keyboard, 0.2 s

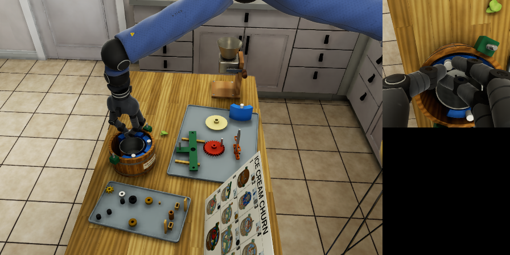R -222 839 901, 1 100 8, 98 1 -21, 0, tips 0 -11 175, 15 17 177, -15 0 174. Base. Camera 947, 1 67 74, 100 -1 0

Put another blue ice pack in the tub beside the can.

> f5 s1
